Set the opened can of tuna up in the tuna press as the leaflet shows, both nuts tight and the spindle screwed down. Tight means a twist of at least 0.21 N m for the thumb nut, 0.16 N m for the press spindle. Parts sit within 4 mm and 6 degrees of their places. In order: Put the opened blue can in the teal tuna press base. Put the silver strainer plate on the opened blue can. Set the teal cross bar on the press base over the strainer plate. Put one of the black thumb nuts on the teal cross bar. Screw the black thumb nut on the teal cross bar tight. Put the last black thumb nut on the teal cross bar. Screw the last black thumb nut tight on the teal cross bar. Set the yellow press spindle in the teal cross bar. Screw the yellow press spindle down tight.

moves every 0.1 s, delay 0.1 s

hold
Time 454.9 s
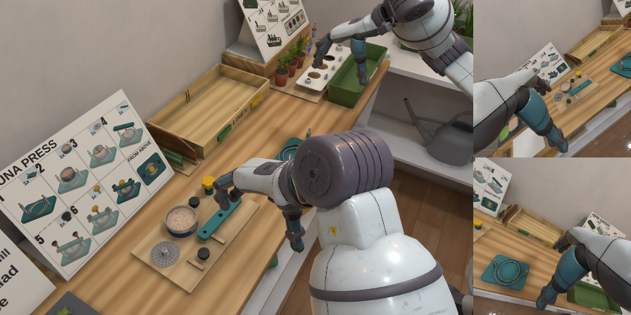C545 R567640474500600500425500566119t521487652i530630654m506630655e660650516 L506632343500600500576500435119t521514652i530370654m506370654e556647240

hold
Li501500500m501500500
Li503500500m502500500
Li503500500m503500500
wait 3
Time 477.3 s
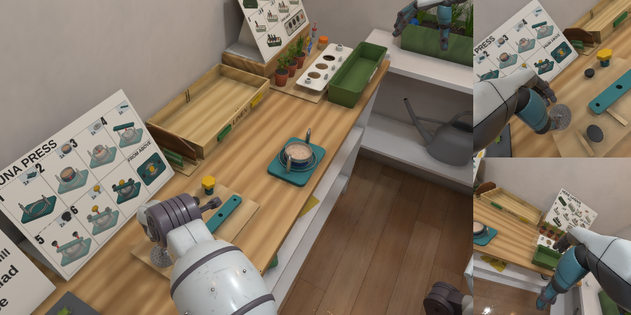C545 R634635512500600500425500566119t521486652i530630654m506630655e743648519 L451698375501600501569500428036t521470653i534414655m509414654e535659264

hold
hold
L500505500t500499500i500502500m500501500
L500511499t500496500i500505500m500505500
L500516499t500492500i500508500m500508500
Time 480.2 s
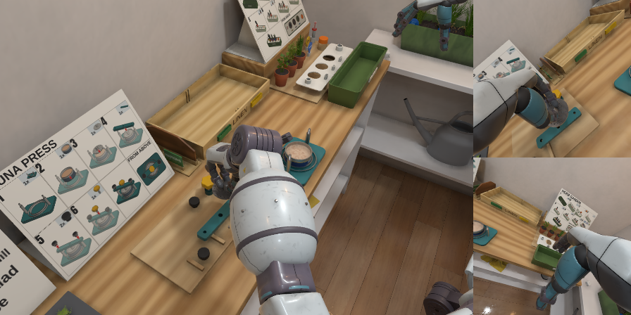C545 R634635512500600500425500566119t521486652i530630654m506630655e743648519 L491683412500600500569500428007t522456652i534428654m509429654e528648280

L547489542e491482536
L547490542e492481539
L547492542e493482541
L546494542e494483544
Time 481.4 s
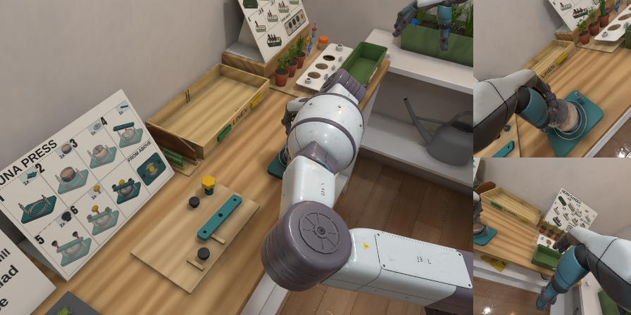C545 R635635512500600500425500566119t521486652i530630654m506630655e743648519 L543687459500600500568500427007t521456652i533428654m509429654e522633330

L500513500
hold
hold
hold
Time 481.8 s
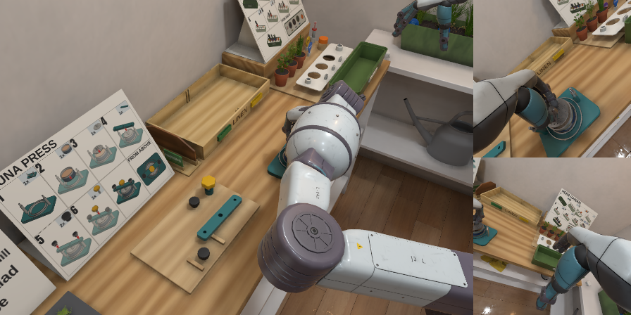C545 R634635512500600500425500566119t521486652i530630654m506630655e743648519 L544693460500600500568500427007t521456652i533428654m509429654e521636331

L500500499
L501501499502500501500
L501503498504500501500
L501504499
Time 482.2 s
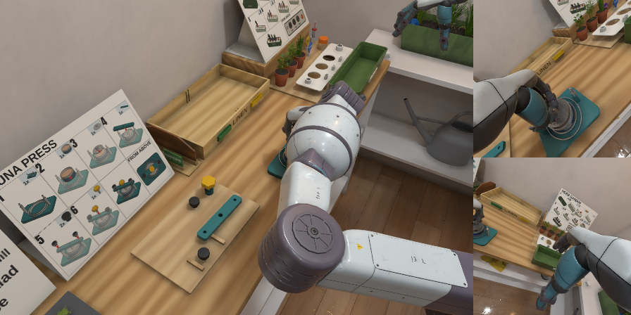C545 R634635512500600500425500566119t521486652i530630654m506630655e743648519 L544693460500600501568501427007t521456652i533428654m509429654e521636330

L500505499
L500505500
L500506500
L500505500
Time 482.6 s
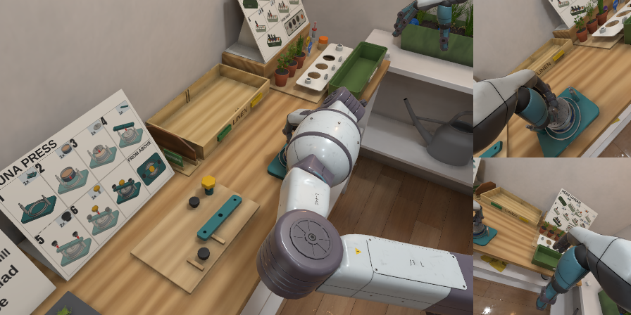C545 R634635512500600500425500566119t521486652i530630654m506630655e743648519 L544695459499600504568503427007t521456652i533428654m509429654e520638329

L500505500
L500505500
L500505500
L500503500
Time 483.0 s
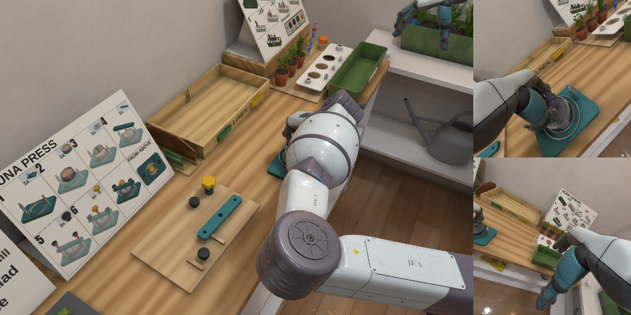C545 R634635512500600500425500566119t521486652i530630654m506630655e743648519 L544698459499600504568503427007t521456652i533428654m509429654e520639329

L500500500
hold
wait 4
L500500500500498500500t500492497i499505498m500503498
L500500500500497500500t500497499i500502499m500501499
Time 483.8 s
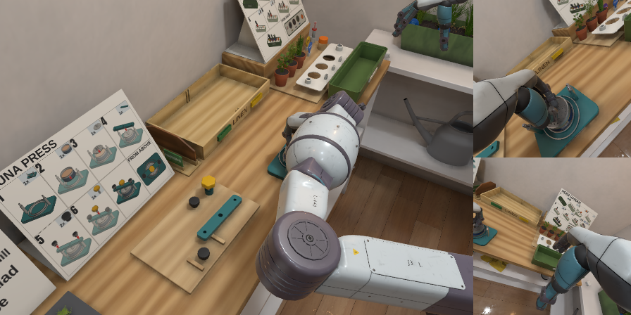C545 R634635512500600500425500566119t521486652i530630654m506630655e743648519 L544698459499600504568503427007t521456652i533428654m508429654e520639329

L500499500500497500500t500501500i500499500m500499500
L500496500
L500486500t500501500i500499500m500499500
L498473498i500499500m500499500
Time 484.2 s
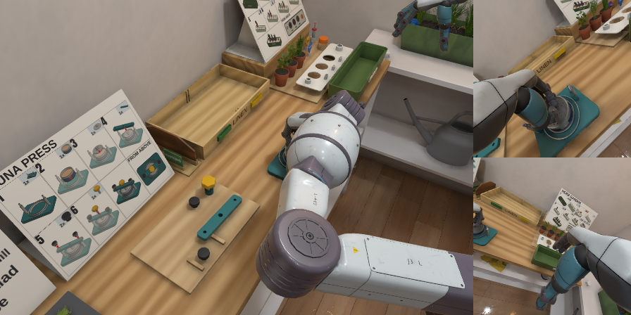C545 R634635512500600500425500566119t521486652i530630654m506630655e743648519 L544698459499600504571503429010t521458653i534427654m508428654e520639330

L491460492499499501500t500502500i500497500m500497500e505482489
L482456483499497501500t500507500i500493500m500492500e506481481
L469465471499496500500t500510500i500490500m500489500e504490466
L459482461498497500500t500512500i500489500m500488500e502502456
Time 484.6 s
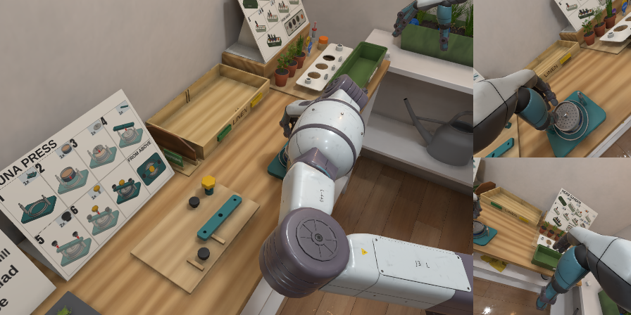C545 R634635512500600500425500566119t521486652i530630654m506630655e743648519 L541683456498600503572504430016t521460653i534424654m508424654e522633326

L453496456498497500500t500512501i500489501m500489501e501512452
L453503457499497500500t500510501i500490501m501490501e502516452
L454507457499496500500i500494500e504516455
L455510457498496501500e505517458
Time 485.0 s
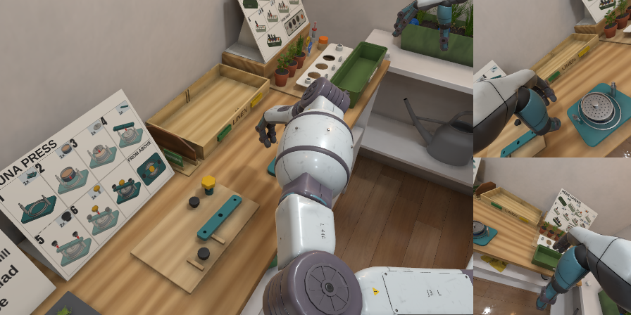C545 R634635512500600500425500566119t521486652i530630654m506630655e743648519 L523679439498600502575502434045t521475653i534409655m509409655e522637307

L455514458498496501500m500499500e506517462
L455518458498497500500e507519462
L456520458498497500500e508519464
L457521460499496501500e508520468
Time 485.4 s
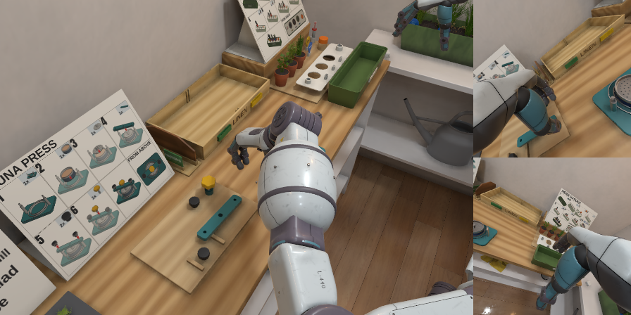C545 R635635512500600500425500566119t521486652i530630654m506630655e743648519 L504685422498600499578501438051t521478654i534407655m509406655e525644290

L461524463499496501500e508517473
L466527468499497501500
L477526478499498500500
L487524487
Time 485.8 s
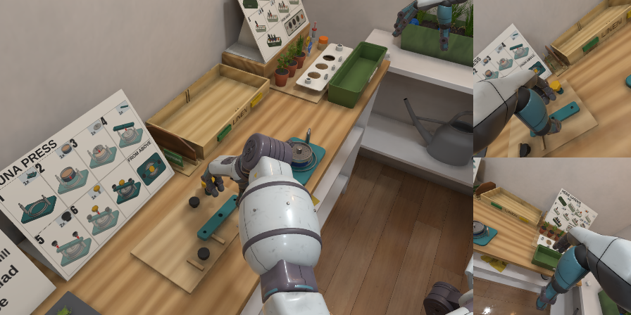C545 R634635512500600500425500566119t521486652i530630654m506630655e743648519 L488694406498600497581500441051t521478654i534407655m509406655e528651278

L495515496
L499506499
hold
hold
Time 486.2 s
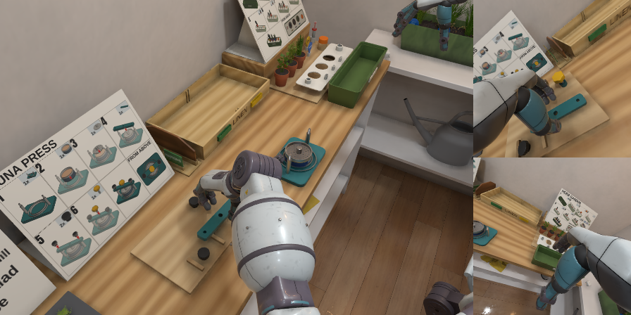C545 R634635512500600500425500566119t521486652i530630654m506630655e743648519 L484701403498600497582500442051t521478654i534407655m509406655e529655275

L499509499t500497500i500502500m500502500
L498516498500501500500t500493500i500505500m500506500
L498518498t500490500i500508500m500509500
L500512499t500489500i500510500m500510500
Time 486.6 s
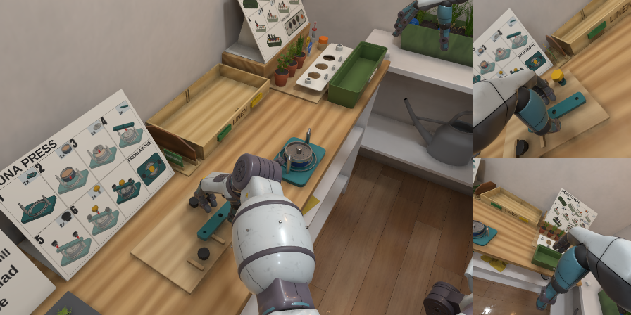C545 R634635512500600500425500566119t521486652i530630654m506630655e743648519 L484704402498600497581500442046t521475654i534409655m509409655e529656275

L501506500501500500500t500490500i500511500m500511500
L500501500t500495500i500505500m500506500
Lt501496498i499502499m500502498
Lt502485495i499506498m499506497
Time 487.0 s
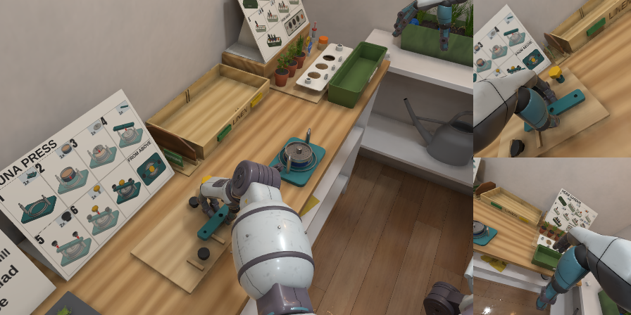C545 R634635512500600500425500566119t521486652i530630654m506630655e743648519 L484707402498600498581501441028t521467654i534418655m509419656e529657274

Lt503476493i498510497m499510496
Lt503474492i499512497m499512496
L500498500t503473492i498513496m499513495
L500491500i498514496e500495502
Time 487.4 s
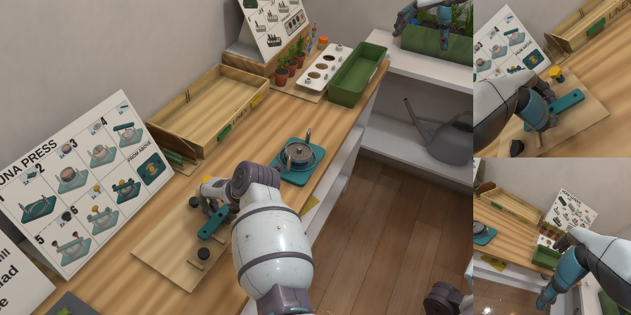C545 R634635512500600500425500566119t521486652i530630654m506630655e743648519 L484707402498600498581500441026t521465653i533418655m509419655e529657274

L500481501e500491503
L503463503500500499500e500487503
L508450507e498483510
L518450518500500499500e495480518
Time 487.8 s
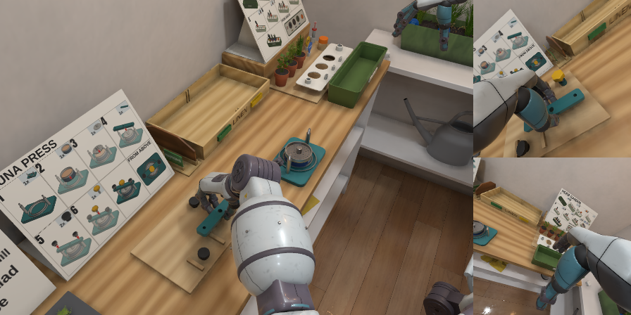C545 R634635512500600500425500566119t521486652i530630654m506630655e743648519 L484700403498600498581500442026t521465653i533418655m509419654e529654275

L529460529500499498500e492479526
L537473537e491478532
L540481541500499498500e491478535
L542488541500499498500e491481539
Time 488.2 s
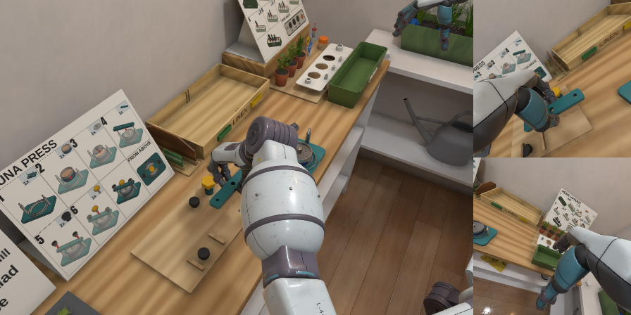C545 R634634512500600500425500566119t521486652i530630654m506630655e743648519 L493684411500600498582499442026t521465653i533418655m509419654e527646284

L543490542500499497500e492481540
L543493541e493483542
L543495542500500498500e494485543
L543498542501500498500e496485545
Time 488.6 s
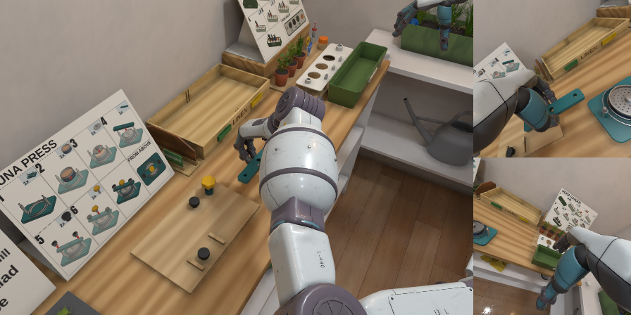C545 R634635512500600500425500566119t521486652i530630654m506630655e743648519 L512679430503600499582496443026t521465653i533418655m509419654e523638300

L543499542501500497500e498485546
L543500542501499497500t502474492i499514496e500485548
L542501541e501488548
L537506536501499498500e502492543
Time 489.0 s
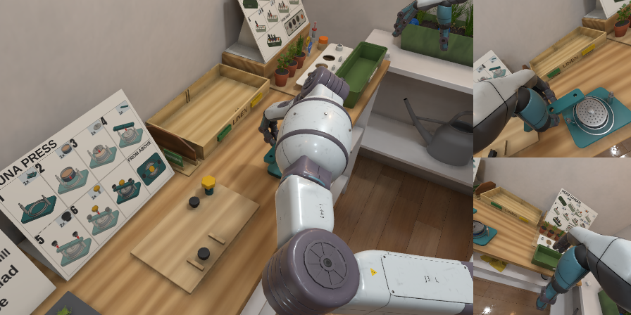C545 R634635512500600500425500566119t521486652i530630654m506630655e743648519 L530679447507600499583494444026t521465653i533418655m509419654e522632319

L529510528
L517515517
L508516508
L503511502
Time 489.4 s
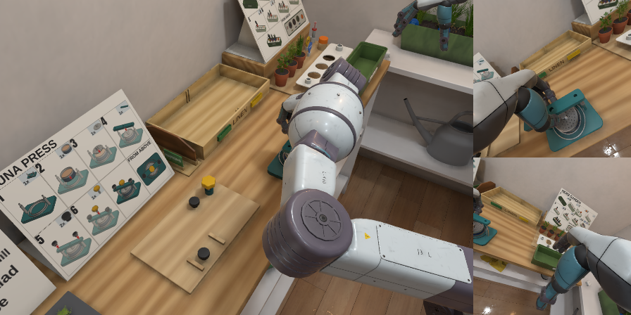C545 R635635512500600500425500566119t521486652i530630654m506630655e743648519 L542682459509600500583493445026t521465653i534418655m509419654e523630334

hold
hold
hold
L500500500
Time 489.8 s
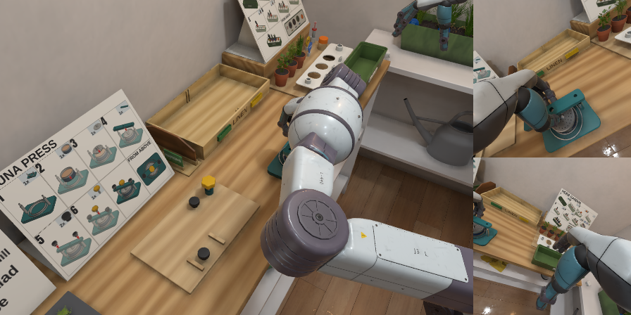C545 R634635512500600500425500566119t521486652i530630654m506630655e743648519 L543686460509600500583493445026t521465653i534418655m509419654e522632335

L501502500501499501500
L502503499501499503500
L502504499
L501504500
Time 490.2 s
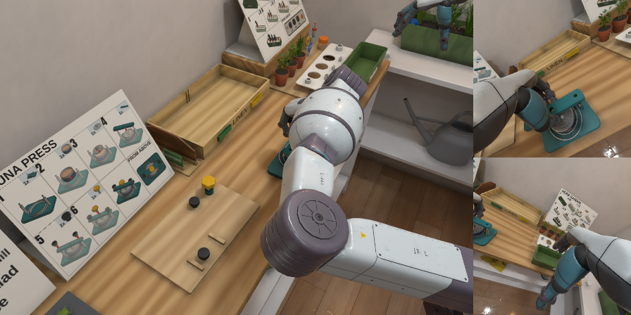C545 R634635512500600500425500566119t521486652i530630654m506630655e743648519 L544686460508600501583494445026t521465653i534418655m509419654e522632335

L500506500
L499506500
L499505500
L500505500e500499499
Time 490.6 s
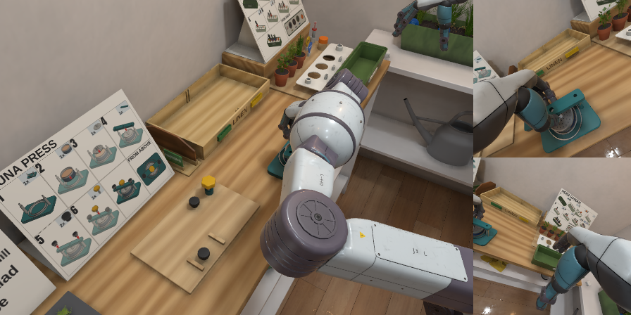C545 R634635512500600500425500566119t521486652i530630654m506630655e743648519 L544688460506600501584496445026t521465653i534418654m509419655e522633336

L500505500
L500505500
L500506500
L500499500500500500500
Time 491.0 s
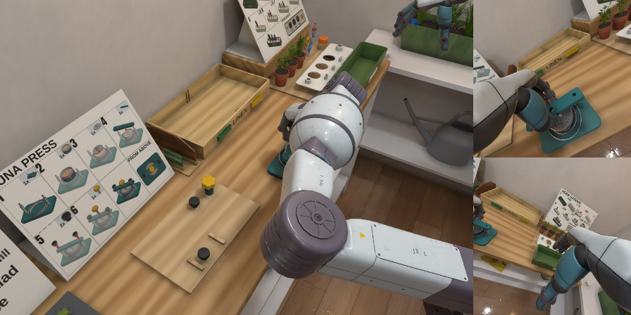C545 R634635512500600500425500566119t521486652i530630654m506630655e743648519 L544690460506600502584496445026t520465653i534419654m509419655e522633335

hold
hold
hold
hold
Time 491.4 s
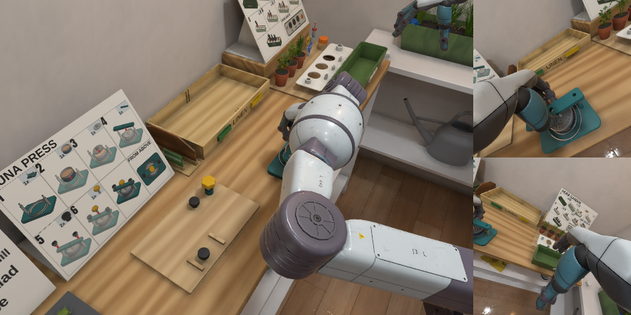C545 R634635512500600500425500566119t521486652i530630654m506630655e743648519 L544690460506600502584496445026t520465653i534419654m509419655e522633335

hold
hold
L500499500500499500500
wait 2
L500501500
L500503500
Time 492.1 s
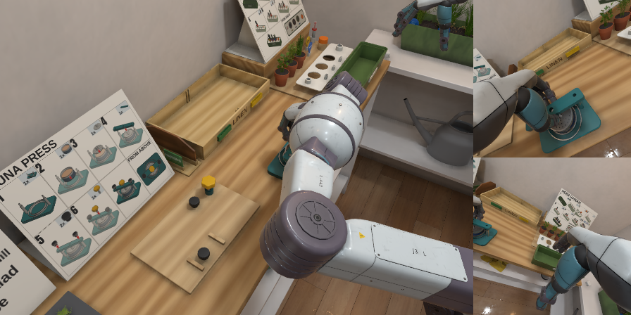C545 R634635512500600500425500566119t521486652i530630654m506630655e743648519 L544690460506600502584496446026t520465653i534419654m509419655e522633335

L500505500
L500506500
L500506500
L500505500
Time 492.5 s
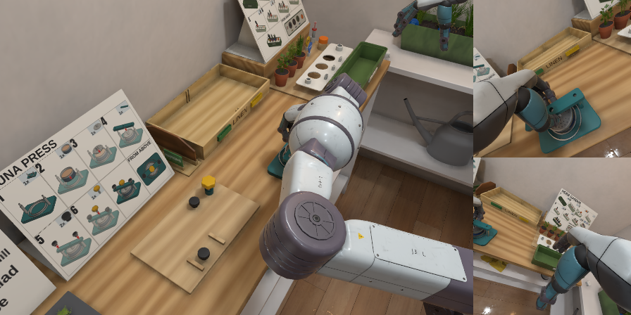C545 R634635512500600500425500566119t521486652i530630654m506630655e743648519 L544692460506600502584496446026t520465653i534419654m509419655e522634335

L501504500
hold
hold
L500500500
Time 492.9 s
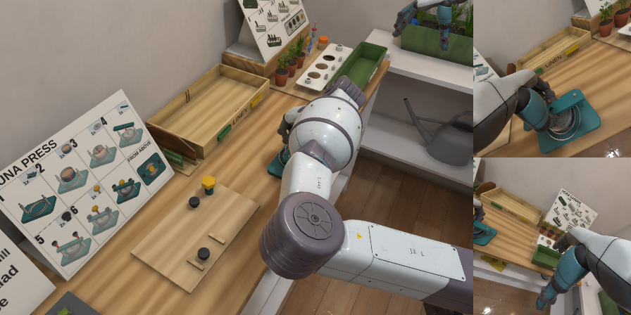C545 R634635512500600500425500566119t521486652i530630654m506630655e743648519 L544693460506600502584496446026t520465653i534418654m509419654e521635336

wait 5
L500500499500498500500t502483495i499509497m500508497
L500500499500496500500t500496499i500502499m500502499
L500499500t500501500i500499500m499500500
L500496500m499500500
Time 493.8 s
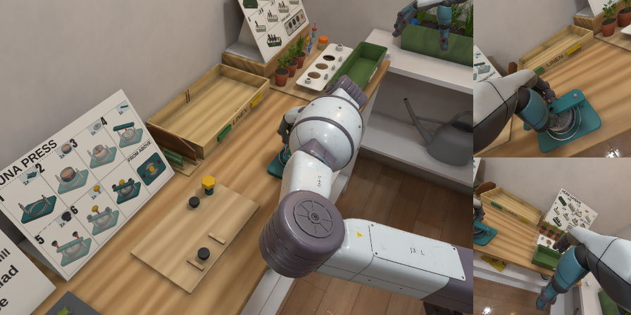C545 R634635512500600500425500566119t521486652i530630654m506630655e743648519 L544693460506600502586496449028t520466653i534418654m509418654e522634336

L500486500t501500500i500499500m500499500
L498475497t501500500i500499500
L489467486500501500500t500503500i500496500m500497500
L478467471500502501500t500507500i500493500m500493500e501493462
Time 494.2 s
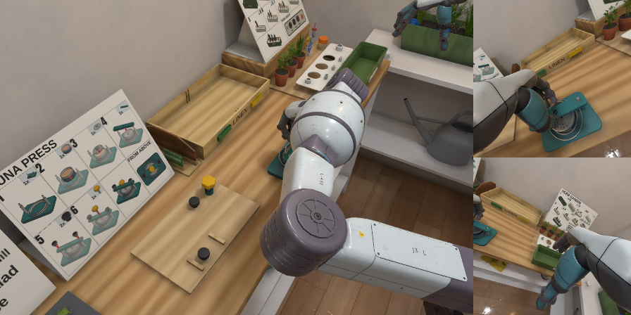C545 R634635512500600500425500566119t521486652i530630654m506630655e743648519 L543687459506600502586496449030t521467653i534416654m509417654e522633336

L467478459500502501500t500507500e500500449
L463490453500503501500e500509444
L461500451499503500500t501502500e501515443
L461503451499503500500e503519444
